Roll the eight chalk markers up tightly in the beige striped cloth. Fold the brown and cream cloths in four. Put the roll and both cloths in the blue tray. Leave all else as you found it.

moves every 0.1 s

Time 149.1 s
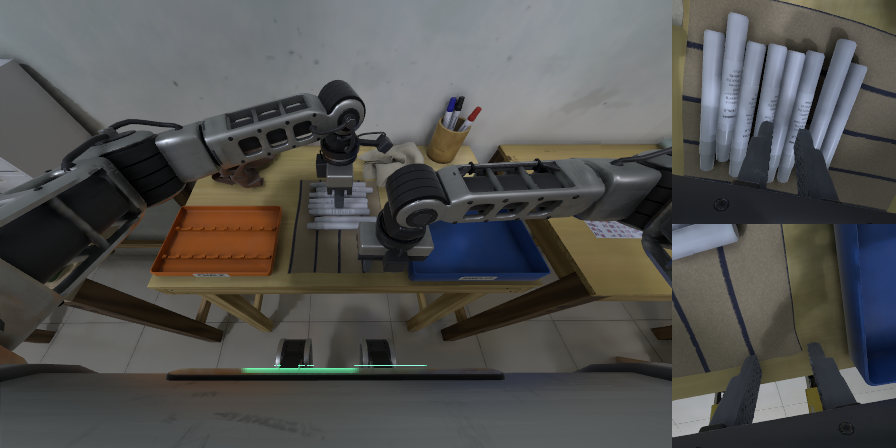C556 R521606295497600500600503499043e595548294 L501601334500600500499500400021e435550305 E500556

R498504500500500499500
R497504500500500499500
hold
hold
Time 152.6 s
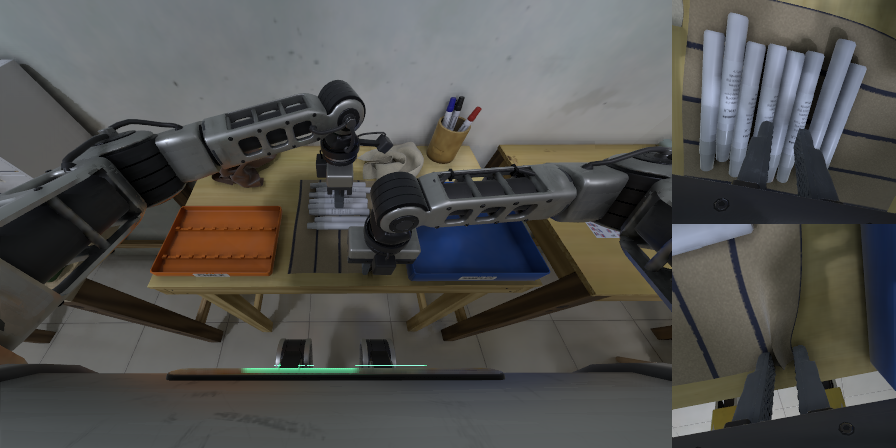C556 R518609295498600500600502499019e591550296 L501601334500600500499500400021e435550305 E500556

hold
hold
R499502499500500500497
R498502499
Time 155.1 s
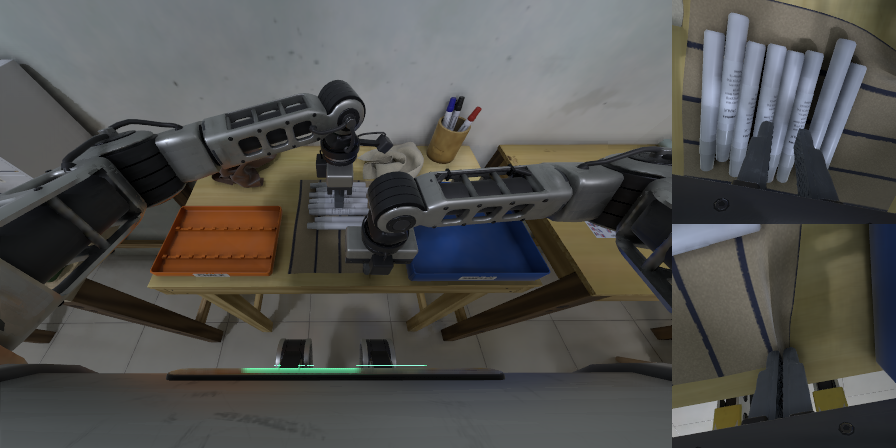C556 R517609295498600500600502500002e590550296 L501601334500600500499500400021e435550305 E500556

hold
hold
hold
hold
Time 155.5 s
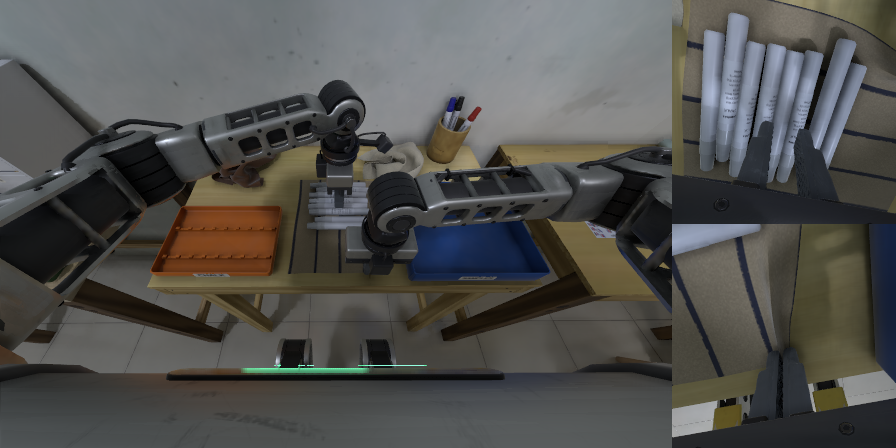C556 R517609295498600500600502500002e590550296 L501601334500600500499500400021e435550305 E500556

hold
hold
hold
hold
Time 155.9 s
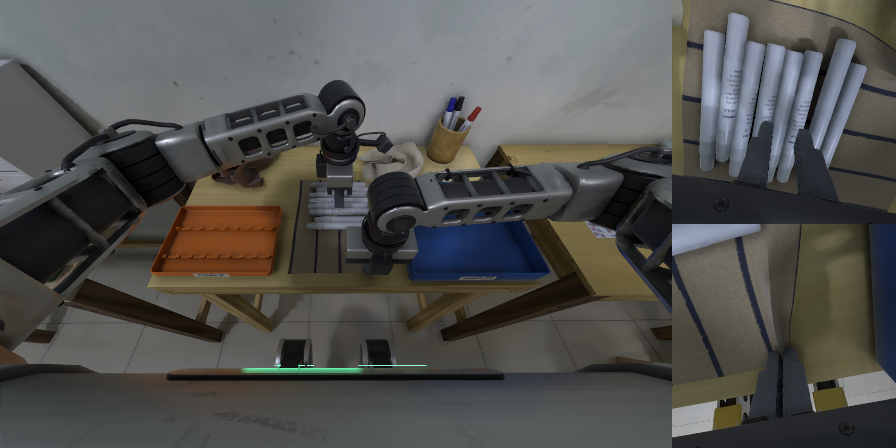C556 R517609295498600500600502500002e590550296 L501601334500600500499500400021e435550305 E500556

hold
hold
hold
hold
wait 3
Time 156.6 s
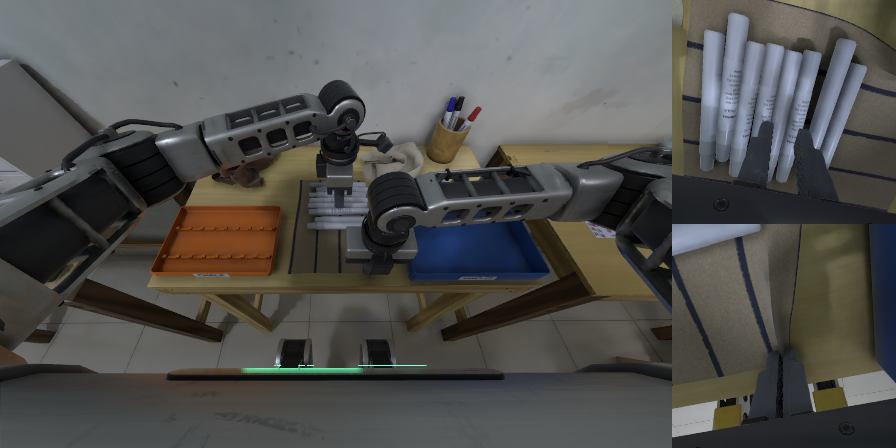C556 R517609295498600500600502500002e590550296 L501601334500600500499500400021e435550305 E500556

hold
hold
hold
hold
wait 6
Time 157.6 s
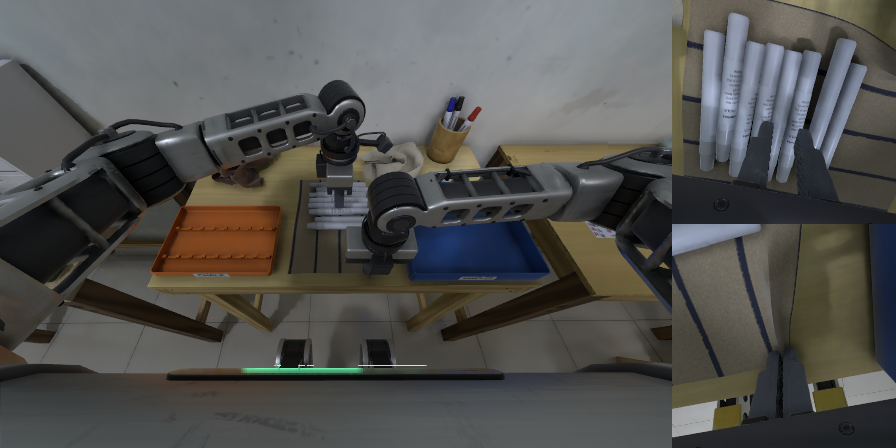C556 R517609295498600500600502500002e590550296 L501601334500600500499500400021e435550305 E500556

hold
hold
hold
hold
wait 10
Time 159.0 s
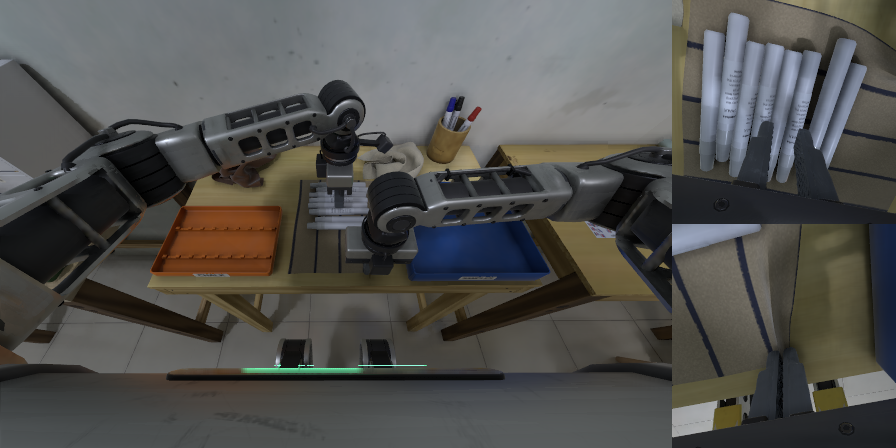C556 R517609295498600500600502500002e590550296 L501601334500600500499500400021e435550305 E500556

hold
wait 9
R502496500
R503491501
R502488502
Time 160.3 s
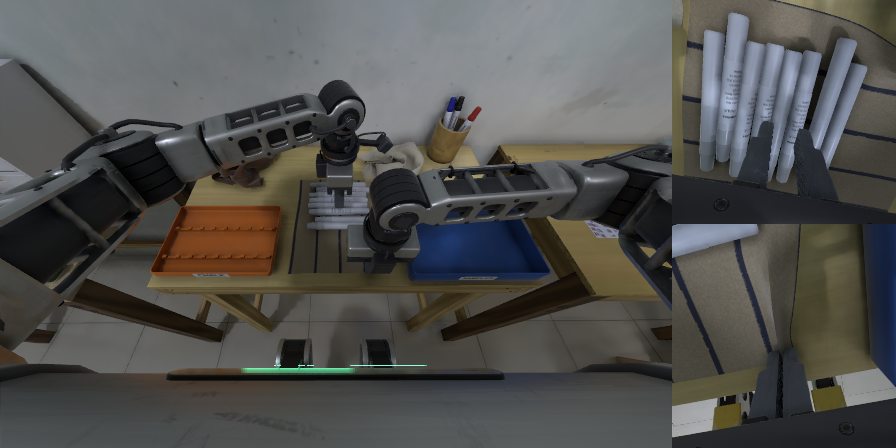C556 R517607295498600500600502500002e591549296 L501601334500600500499500400021e435550305 E500556

R502487502
R502487501
R503487502
R503488502
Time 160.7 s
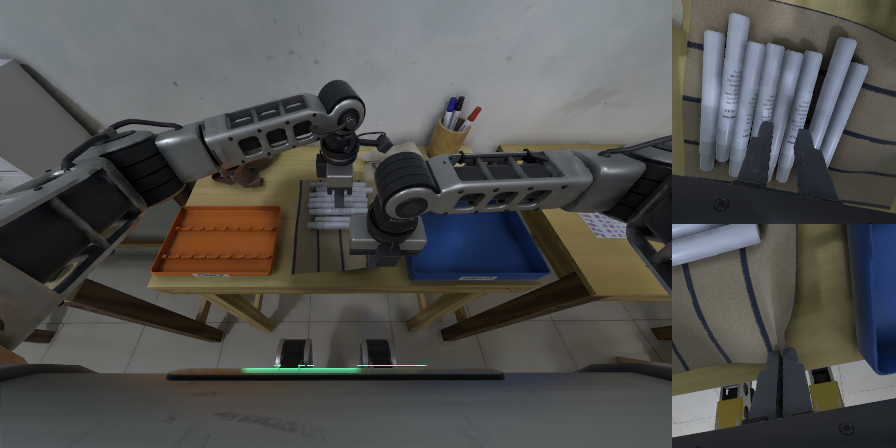C556 R518601296498600500600502500002e592547296 L501601334500600500499500400021e435550305 E500556

R502489502
R501493501
R501497500
hold
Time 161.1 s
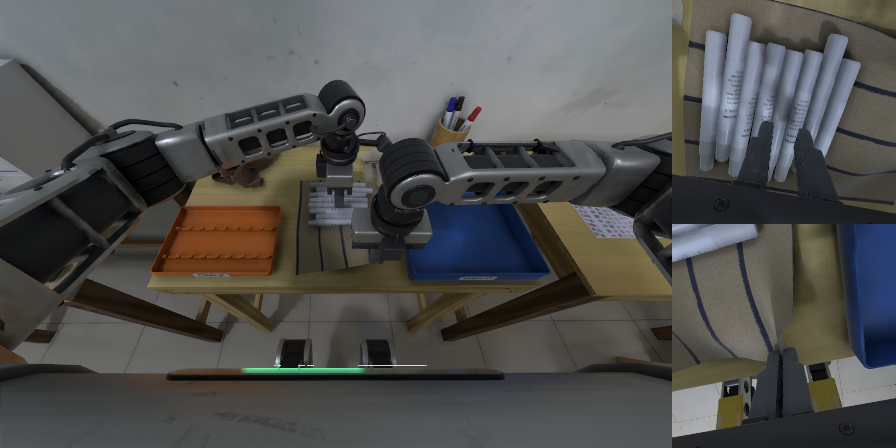C556 R519598296498600500600502500002e592545296 L501601334500600500499500400021e435550305 E500556

hold
hold
hold
hold
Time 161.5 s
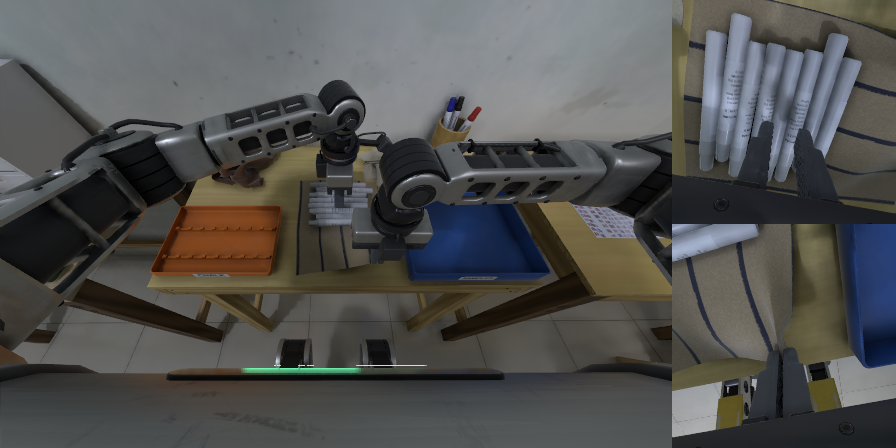C556 R519598296498600500600502500002e592545296 L501601334500600500499500400021e435550305 E500556

hold
hold
hold
hold
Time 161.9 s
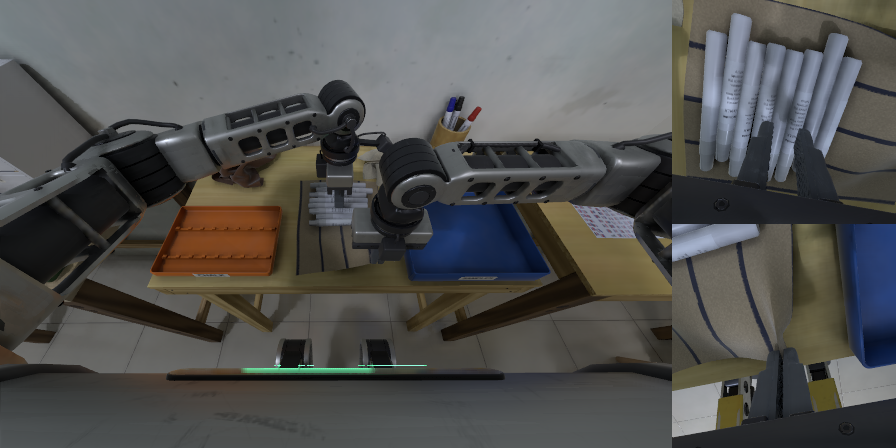C556 R519598296498600500600502500002e592545296 L501601334500600500499500400021e435550305 E500556

hold
L510501507500500500504
L520502513
R500500500 L524502516
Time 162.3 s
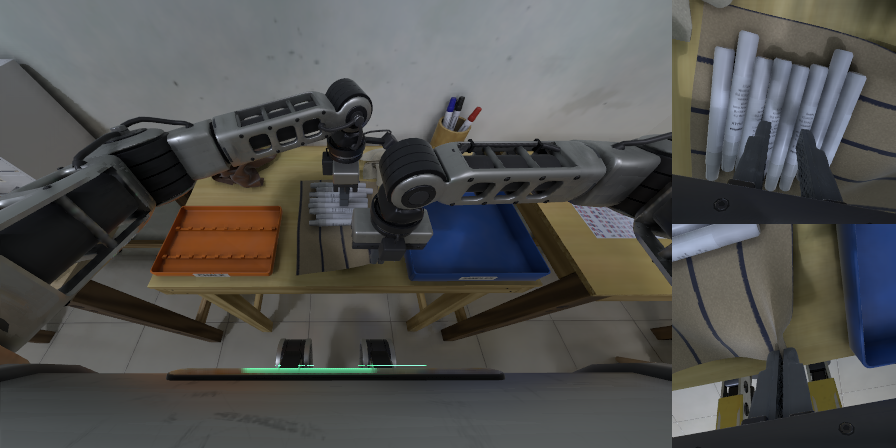C556 R519598296498600500600502500002e592545296 L505601337500600500499500400025e441549306 E500556

L523502516
L524503516
L525503516
L524502516
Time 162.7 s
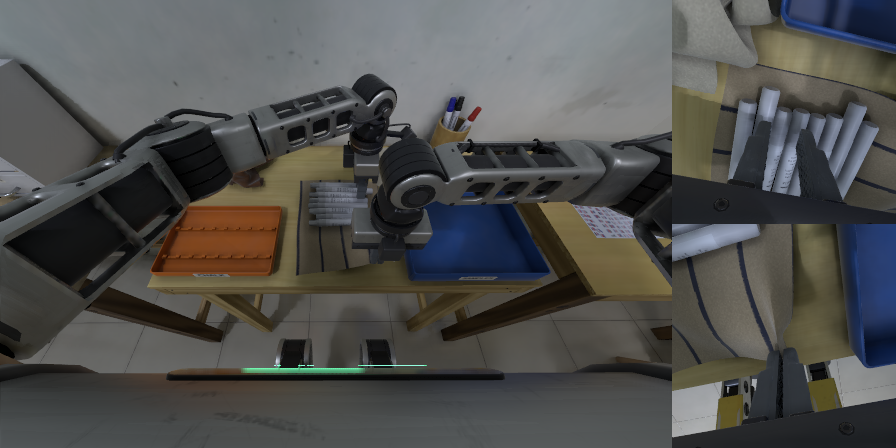C556 R519598296498600500600502500002e592545297 L514602343500600500499500400025e455546306 E500556

L522502515501500500503
L514501509
L505500504500500499494
L500500501
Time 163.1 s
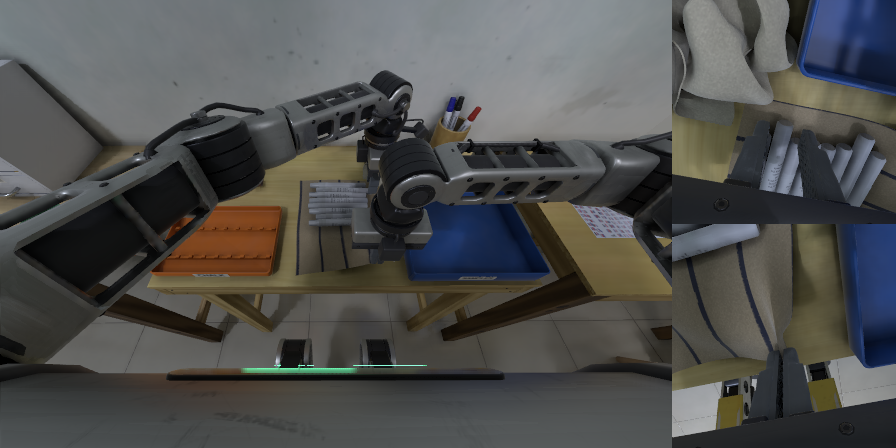C556 R519598296498600500600502500002e592545297 L521603348499600500499500400028e465544304 E500556

hold
hold
hold
L500505500
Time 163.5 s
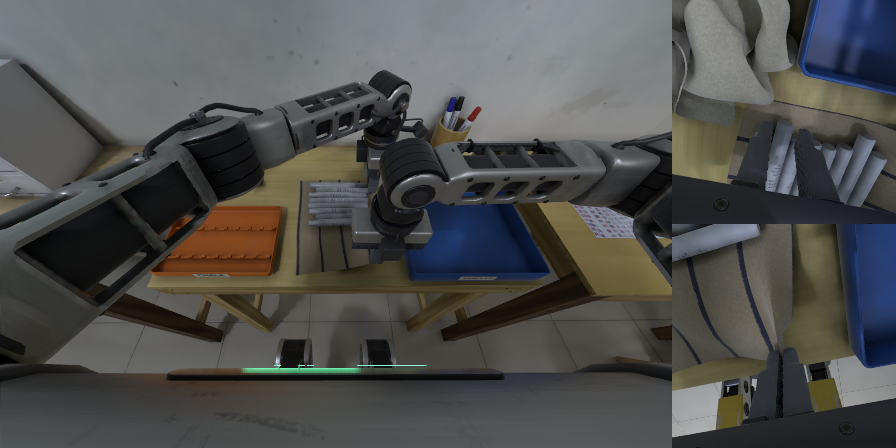C556 R519598296498600500600502500002e592545297 L521603348500600500499500400022e464544304 E500556

L500510500
L500512499
L501511500
L501507500501501500500
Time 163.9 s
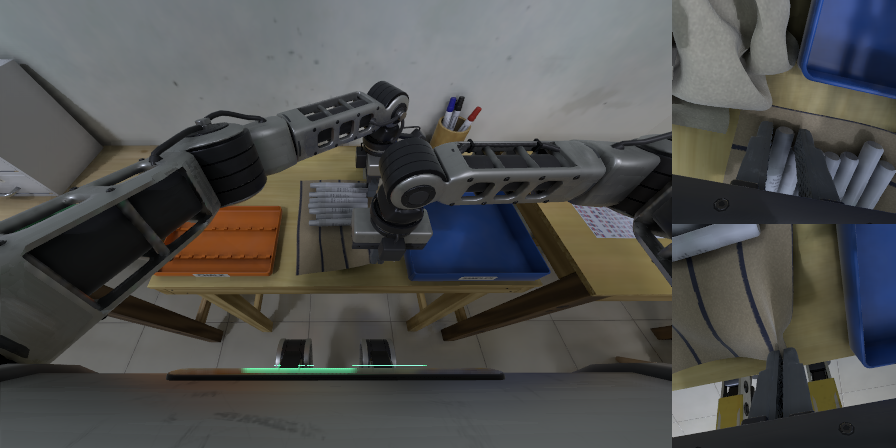C556 R519598296498600500600502500002e592545297 L522607348500600500499500400022e465546303 E500556

hold
hold
hold
L500500500500500500493
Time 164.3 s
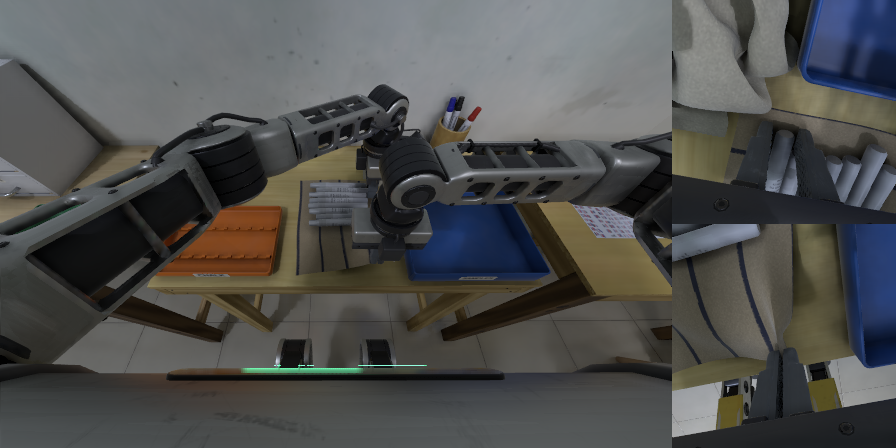C556 R519598296498600500600502500002e592545297 L522608348500600500498500400022e465546303 E500556

hold
L500500500500500500494
hold
L500500500500500500494
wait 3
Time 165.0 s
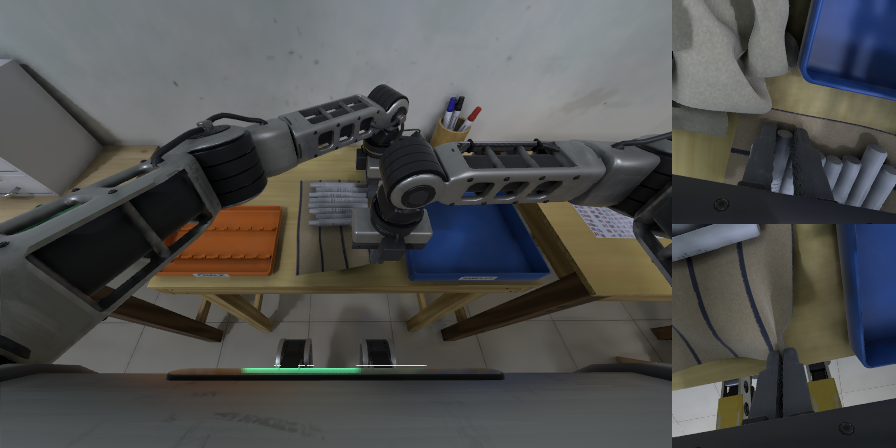C556 R519598296498600500600502500002e592545297 L522608348500600500498500400016e465546303 E500556

L500494500
L500489500
L500488500
L500490500
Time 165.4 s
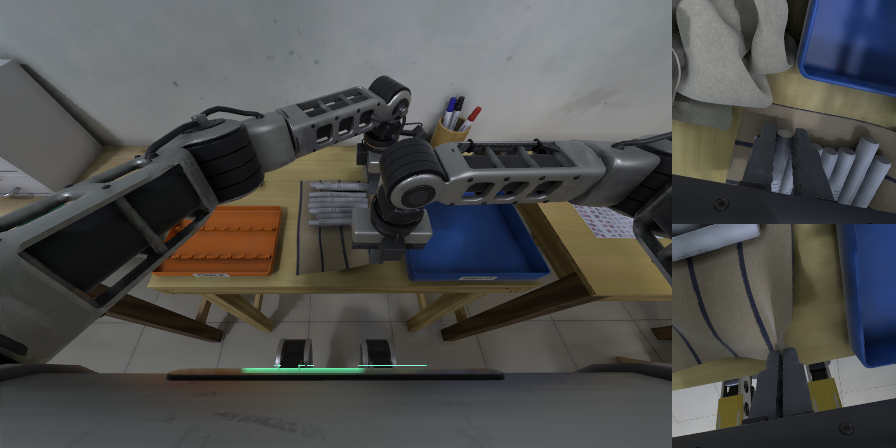C556 R519598296498600500600502500002e592545297 L522605348500600500498500400016e464545304 E500556

L499492496
L498494492
L496496487
L496497484
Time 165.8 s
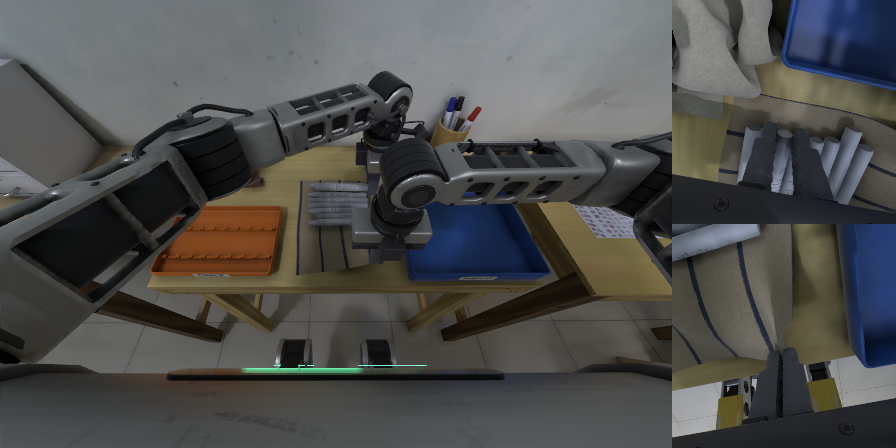C556 R519598296498600500600502500002e592545297 L521602345500600501498501400016e460545305 E500556

L495499482
L495502481
L494504480
L494505480
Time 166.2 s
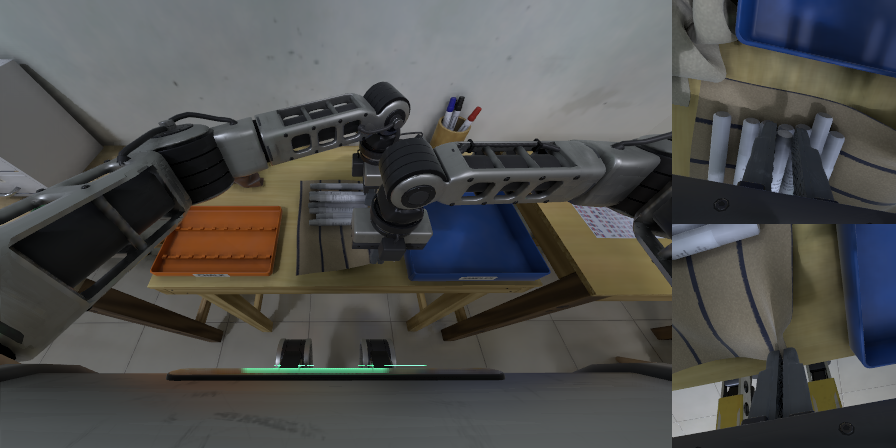C556 R519598296498600500600502500002e592545296 L519602337501600501498501400016e453548306 E500556

L496504487
hold
hold
hold
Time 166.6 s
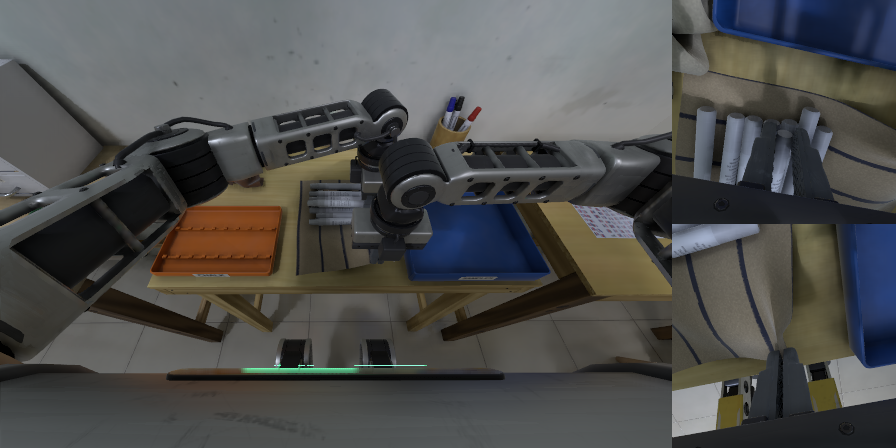C556 R519598296498600500600502500002e592545297 L518603334500600500498500400016e451549305 E500556

hold
hold
hold
hold
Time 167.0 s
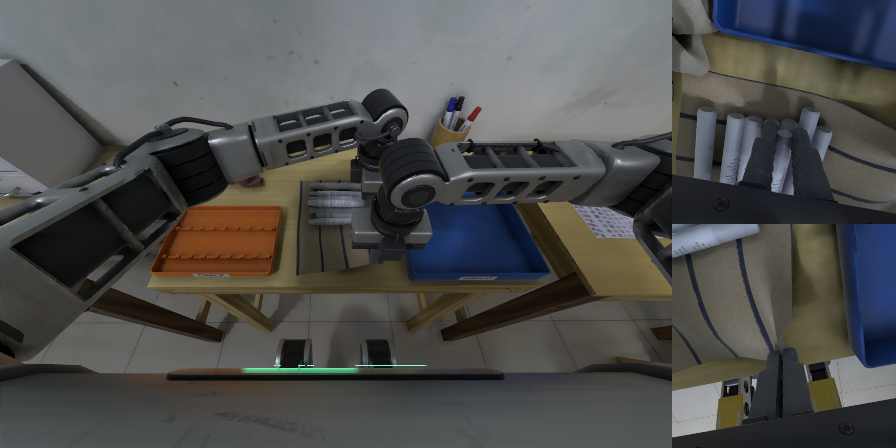C556 R519598296498600500600502500002e592545297 L518603334500600500498500400016e451549306 E500556

hold
hold
hold
hold
